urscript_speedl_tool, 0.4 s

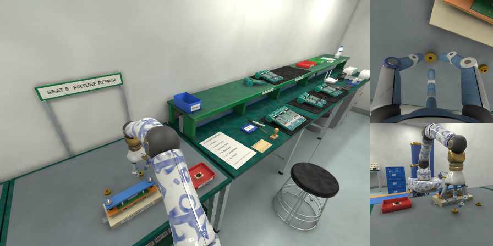R -231 672 598, 0 100 0, -92 0 -40, 39, tips 0 -27 146, 24 14 145, -24 14 145. Base. Camera 723, 0 54 84, 100 0 0

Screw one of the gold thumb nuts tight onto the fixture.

speedl(in_tool([-0.001, 0.000, 0.007, -0.02, -0.01, -0.04]), a=5)
rq_move(176)
set_thumb([0.000, -0.001, 0.000])
set_index([-0.003, -0.001, 0.000])
set_middle([0.001, -0.001, 0.000])
set_base([0.000, 0.000, 0.000])
